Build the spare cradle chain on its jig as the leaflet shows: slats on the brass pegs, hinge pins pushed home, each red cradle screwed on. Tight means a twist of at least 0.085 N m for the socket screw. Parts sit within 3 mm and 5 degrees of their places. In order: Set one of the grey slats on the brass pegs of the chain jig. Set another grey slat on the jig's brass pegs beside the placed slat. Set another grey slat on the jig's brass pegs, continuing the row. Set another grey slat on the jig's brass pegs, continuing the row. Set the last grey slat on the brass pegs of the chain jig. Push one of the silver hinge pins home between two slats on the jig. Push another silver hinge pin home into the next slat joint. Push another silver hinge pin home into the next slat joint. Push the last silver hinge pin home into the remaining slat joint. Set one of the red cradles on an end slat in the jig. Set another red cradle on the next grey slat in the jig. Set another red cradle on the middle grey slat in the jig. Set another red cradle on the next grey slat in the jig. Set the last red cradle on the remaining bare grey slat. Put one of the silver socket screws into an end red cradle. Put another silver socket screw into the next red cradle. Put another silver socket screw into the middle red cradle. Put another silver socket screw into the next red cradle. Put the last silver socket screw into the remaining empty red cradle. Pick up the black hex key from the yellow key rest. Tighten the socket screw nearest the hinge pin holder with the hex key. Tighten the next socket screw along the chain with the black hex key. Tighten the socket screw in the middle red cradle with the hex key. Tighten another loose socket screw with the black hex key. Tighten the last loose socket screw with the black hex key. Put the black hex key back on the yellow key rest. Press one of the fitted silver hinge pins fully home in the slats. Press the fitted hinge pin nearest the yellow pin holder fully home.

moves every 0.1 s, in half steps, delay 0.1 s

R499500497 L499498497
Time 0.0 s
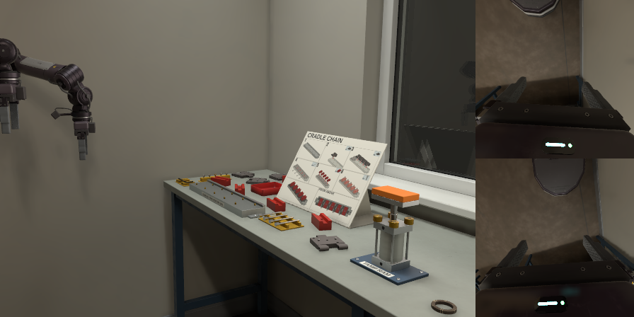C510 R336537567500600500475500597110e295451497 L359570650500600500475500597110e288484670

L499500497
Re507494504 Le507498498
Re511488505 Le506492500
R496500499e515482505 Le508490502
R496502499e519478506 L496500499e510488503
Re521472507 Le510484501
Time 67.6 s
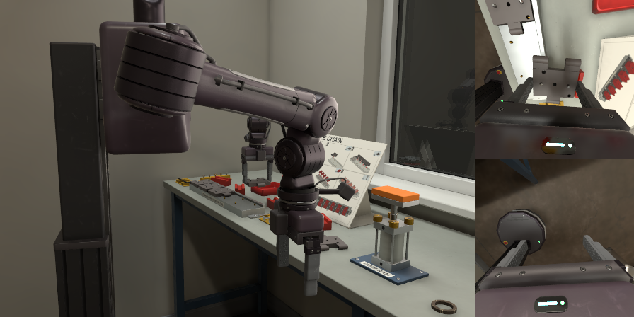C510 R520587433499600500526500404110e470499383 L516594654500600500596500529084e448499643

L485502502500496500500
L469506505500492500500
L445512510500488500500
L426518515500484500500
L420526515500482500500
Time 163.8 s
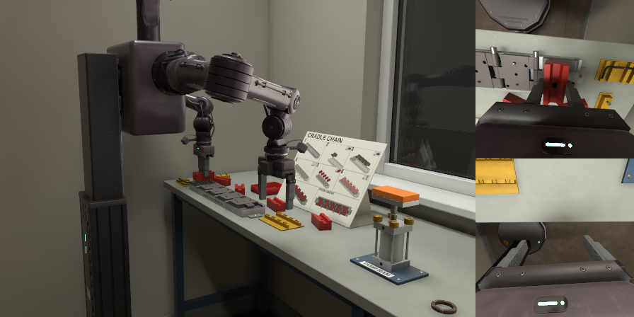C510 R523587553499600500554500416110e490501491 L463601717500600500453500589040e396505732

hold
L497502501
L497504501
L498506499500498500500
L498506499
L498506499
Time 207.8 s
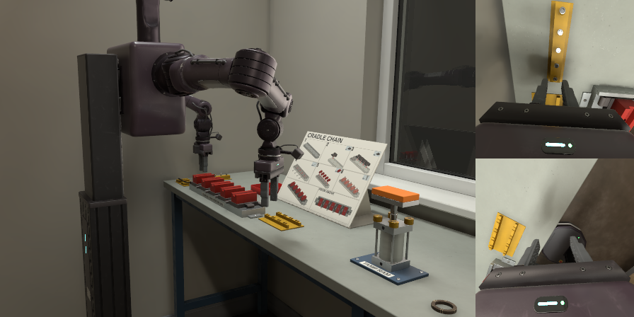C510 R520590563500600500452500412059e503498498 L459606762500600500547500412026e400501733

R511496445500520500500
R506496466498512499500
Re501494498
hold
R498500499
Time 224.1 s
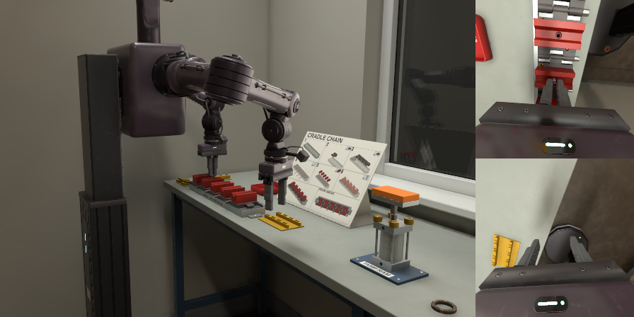C510 R523589553500600500441500419059e490502491 L473598697500600500412500453008e416498732

L497510501
L496510499
L496510499
L498510499
hold
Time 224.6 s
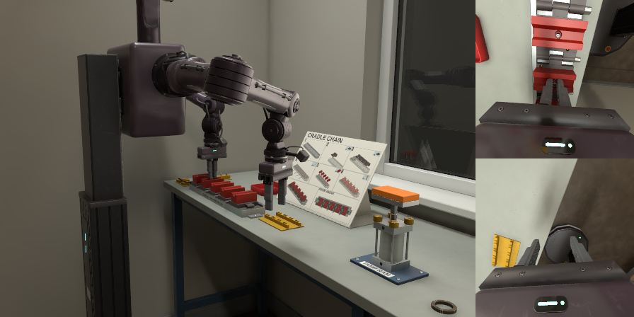C510 R523589553500600500441500419059e490502491 L473601697500600500412500453008e416499732

L498504499
hold
hold
L498500499
hold
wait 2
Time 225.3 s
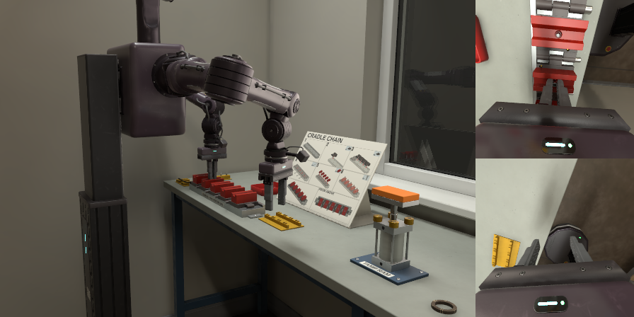C510 R523589553500600500441500419059e490502491 L473601697500600500412500453008e416499732

hold
hold
hold
hold
L498498499500500500518
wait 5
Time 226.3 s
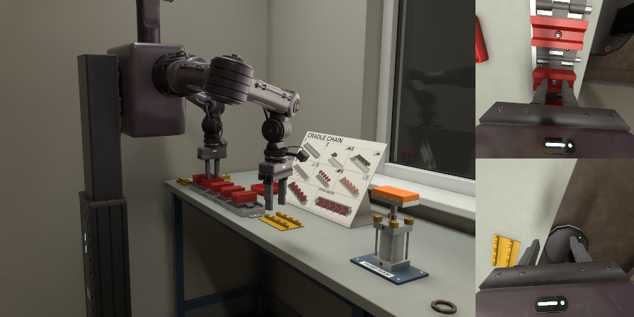C510 R523589553500600500441500419059e490502491 L473601697500600500412500453026e416499732

hold
L499494504500498500500
L499488510500494500500
L497486529500484500500
L498486547500472500500
L498490560500462500500
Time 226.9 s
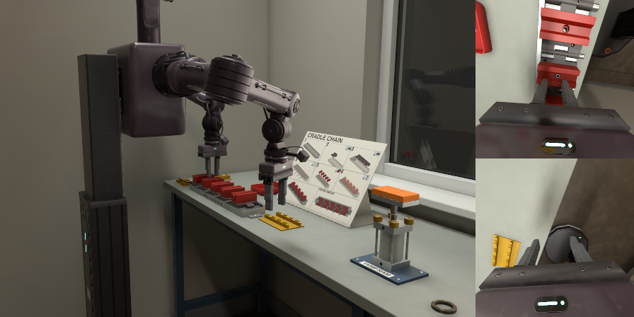C510 R523589553500600500441500419059e490502491 L473598701500600500416500446026e414498733

L498494568500458500500
L498498573500454500500
L499498577500452500500
L498500579500450500500
L498500579500450500500
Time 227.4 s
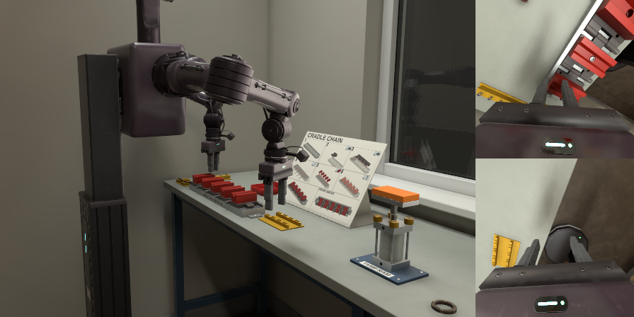C510 R523589553500600500441500419059e490502491 L473597721500600500446500416026e407498733

L498498579500450500500
L500498580503450499500
L500498580503450499500
L498498579500450500500e516496501
L498500579500450500500
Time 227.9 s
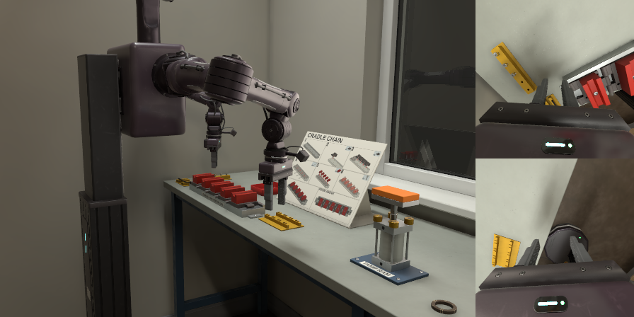C510 R523589553500600500441500419059e490502491 L473597744500600500492500400026e405499733

L501502578502452501500
L498508573500454500500
L498514566500458500500
L499524558502464501500
L498534546502470501500
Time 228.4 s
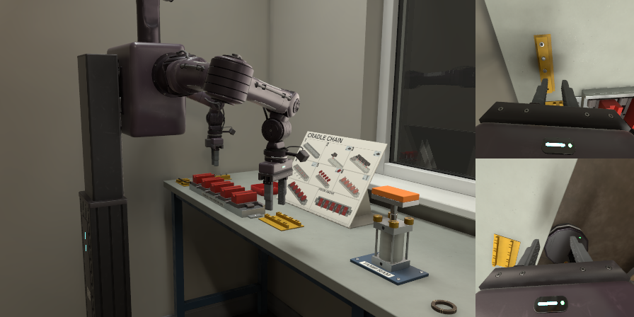C510 R523589553500600500441500419059e490501491 L473600764500600499536499407026e412501733

L498534527503482499500
L499526510
L499512502
L499502497500500500500
hold
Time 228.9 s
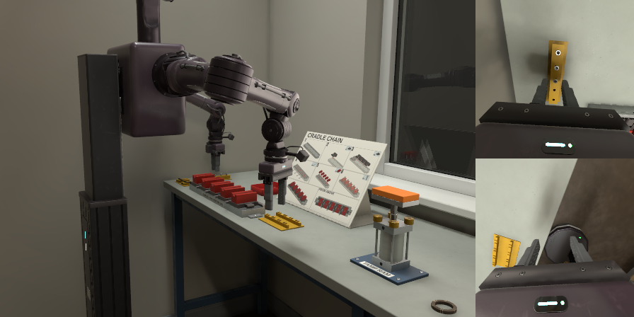C510 R523589553500600500441500419059e490501491 L473607770500600500546500411026e418505732

hold
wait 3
L497496497
hold
hold
L498500499
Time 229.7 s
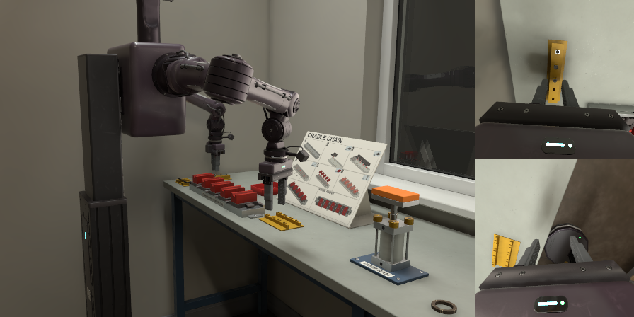C510 R523589553500600500441500419059e490501491 L473607769500600500546500411026e418505732

L497510497
L495518494500498500500
L497522497
L498520499
L497512497
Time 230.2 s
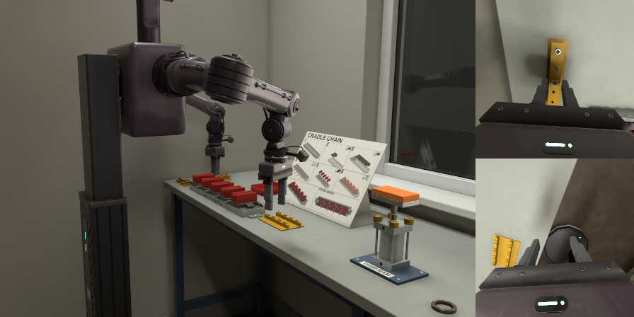C510 R523589553500600500441500419059e490501491 L473611769500600500547500412026e418507731

L499502497
hold
hold
L499498497502500501474
hold
hold
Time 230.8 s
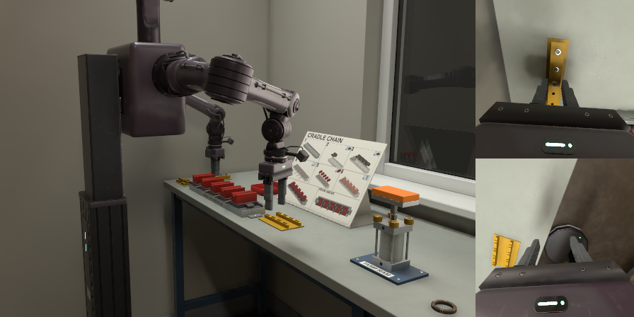C510 R523589553500600500441500419059e490501491 L473612769499600500547500412026e419508731

hold
hold
hold
hold
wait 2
L498488499
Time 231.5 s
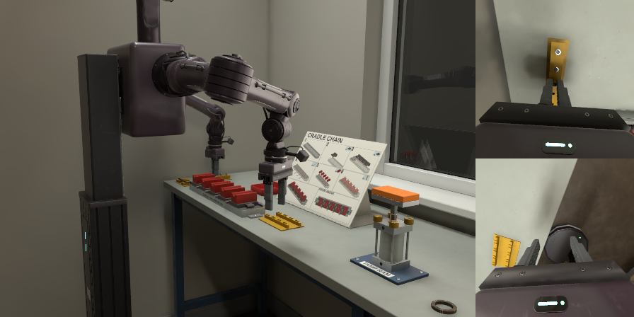C510 R523589553500600500441500419059e490501491 L473612769499600500547501412008e419507731

L498474499
L498462499
L497456497
L498450493498502499500
L500448485498506499500
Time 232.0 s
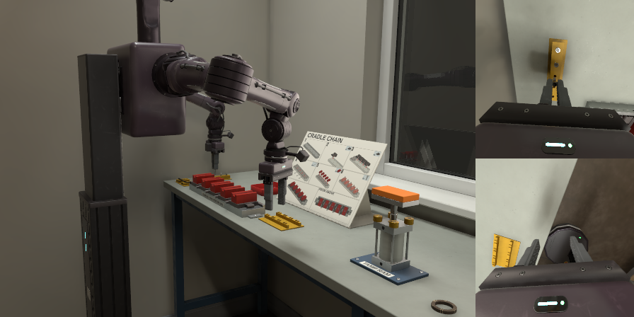C510 R523589553500600500441500419059e490501491 L473604769500600500547500412008e416504732

L502448473500512500500
L502454459500520500500
L503464442500528500500
L505474430500534500500
L508486421500538500500
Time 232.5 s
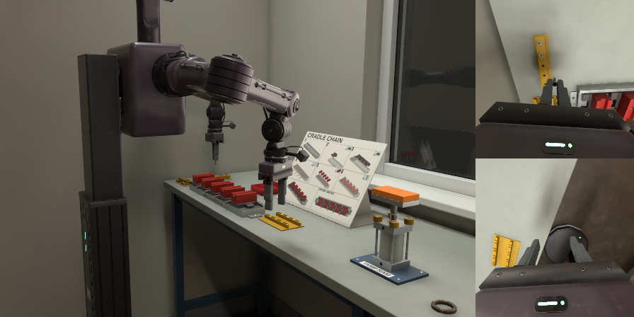C510 R523589553500600500441500419059e490501491 L474592758500600500529500404008e409499733

L510492415500540500500e496488501
L508496413498542499500
L508498413498544499500
L508498413500544500500
L508498413500542500500
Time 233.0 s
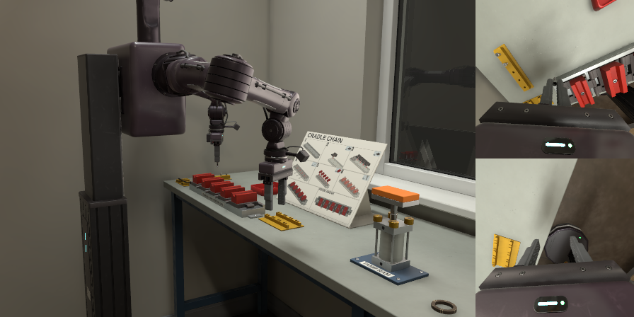C510 R523589553500600500441500419059e490501491 L477590735500600501489501401008e407497733

L508498413498542499500
L508498413498542499500
L508498414500542500500
L506498414500544500500e539492495
L507496412500544500500
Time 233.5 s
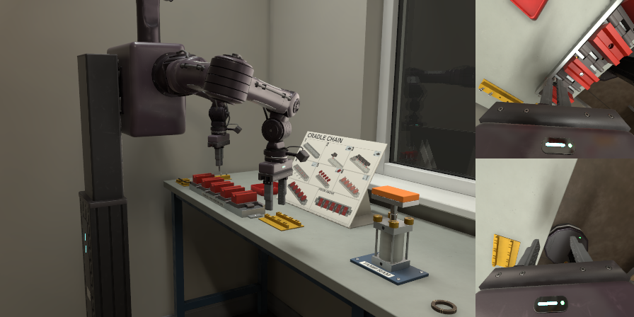C510 R523589553500600500441500419059e490501491 L479590711501600500451501413008e412497733

L508496413500542500500
L507500416500540500500
L507502418498540499500
L507504423498538499500
L506508433500534500500
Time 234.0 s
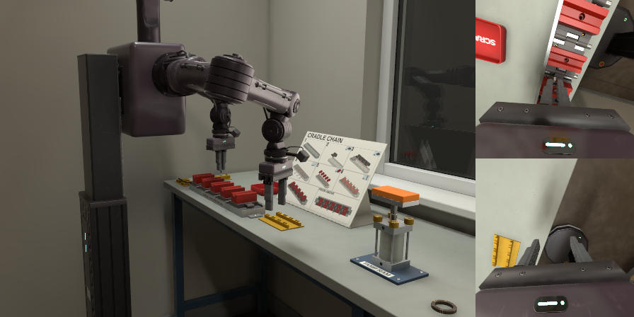C510 R523589553500600500441500419059e490501491 L482590687501600500420501439008e426496730

L502512453500524500500
L501514471498514499500
L500510487498506499500
hold
hold
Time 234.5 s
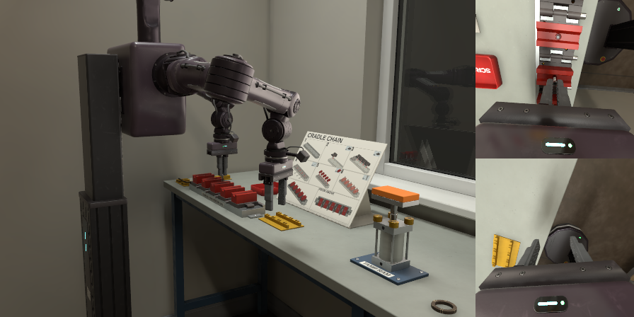C510 R523589553500600500441500419059e490501491 L483593677500600500412500453008e435498727

hold
hold
hold
L497500503
hold
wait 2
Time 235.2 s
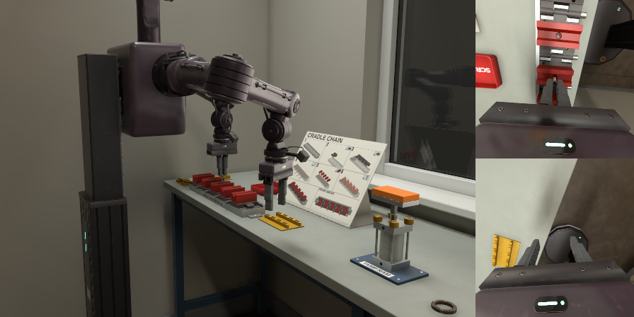C510 R523589553500600500441500419059e490501491 L483593678500600500412500453008e435498727

L496500501
L495502503
L495504503
L497506503502502501500
L497508503
L496508501500500500500
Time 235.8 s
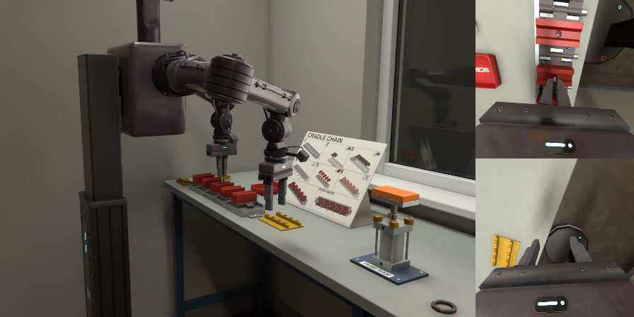C510 R523589553500600500441500419059e490501491 L483595678500600501411500454008e435499727

L496508499
L497510501
L497510501
L498510499
L498510499
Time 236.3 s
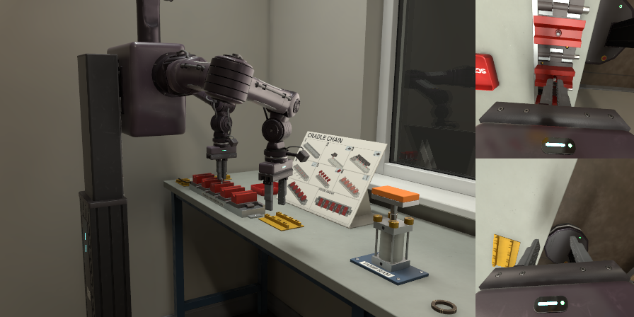C510 R523589553500600500441500419059e490501491 L483597678500600500411500454008e435500727

L497508501e508496496
L497508501e505500497
L498508499e503506499
L497510501e503506499
L497510501
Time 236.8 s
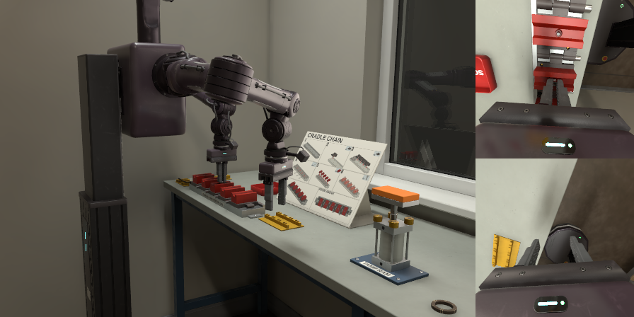C510 R523589553500600500441500419059e490502491 L483600678500600500411500454008e436501727

L497508501
L497500501
hold
hold
hold
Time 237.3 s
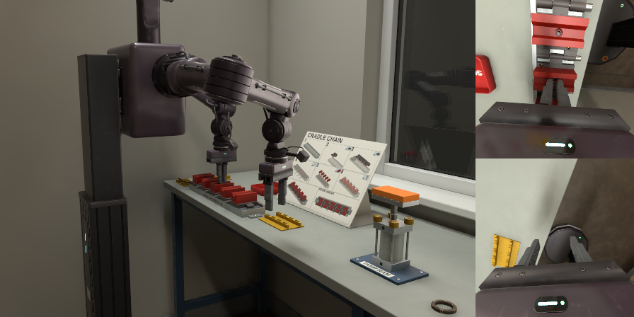C510 R523589553500600500441500419059e490502491 L483601678500600500411500454008e436501726

hold
hold
L498500499500500500518
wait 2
L497500501
hold
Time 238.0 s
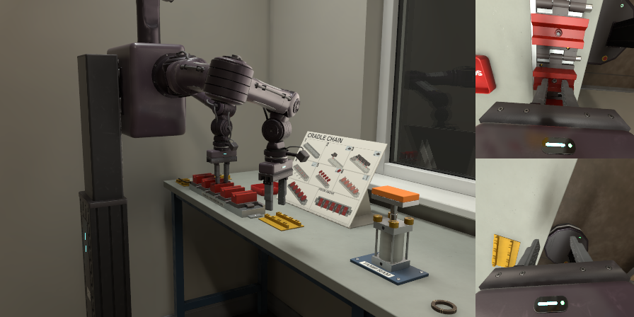C510 R523589553500600500441500419059e490502491 L483601678500600500411500454026e436501726

hold
L497496503
L498488508500498500500
L498482518500490500500
L496482539500480500500
L494486559500472500500
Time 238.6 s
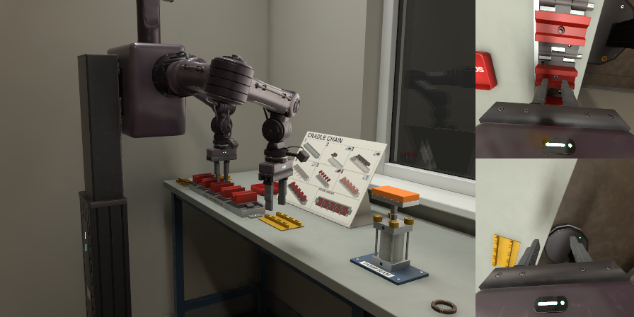C510 R523589553500600500441500419059e490502491 L483599680500600500413500451026e434500727

L494492573500466500500
L495496582500462500500
L496498587500458500500
L495500591501456498500
L495500591501456498500
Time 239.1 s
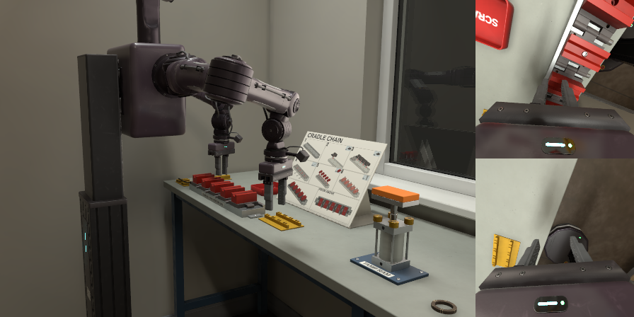C510 R523589553500600500441500419059e490502491 L482597698499600500431500428026e422499731

L495500591500456500500
L495500591500456500500
L494500592500456500500e487494502
L495498591502458501500
L495498591502458501500
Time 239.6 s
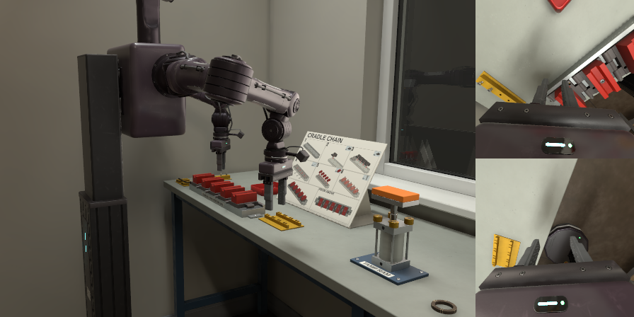C510 R523589553500600500441500419059e490502491 L481597726500600499471499404026e413499733

L495498591500456500500
L495498591501456498500
L495500589503456499500
L494502586502458501500
L495506584500460500500
